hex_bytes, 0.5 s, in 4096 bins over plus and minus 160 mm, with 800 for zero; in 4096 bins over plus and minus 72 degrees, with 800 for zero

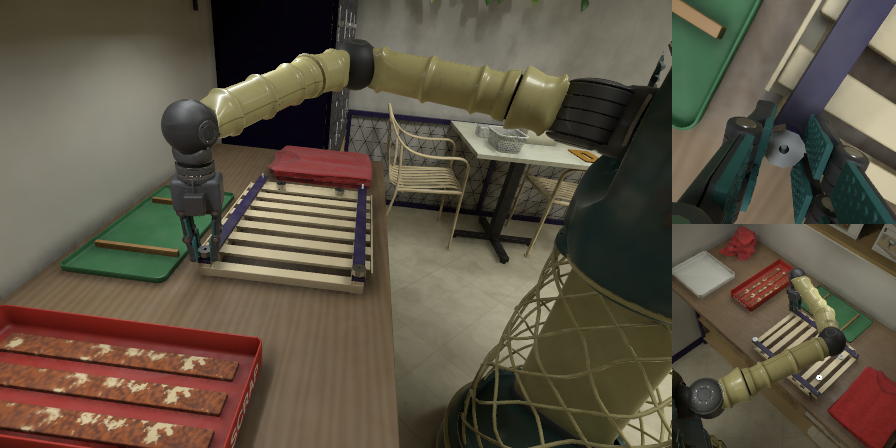R -222 394 576, 0 100 0, 99 0 16, 23. Base. Camera 457, 4 49 87, 100 -8 0

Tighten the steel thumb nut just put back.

8008008007FF8008DCAEA800800800
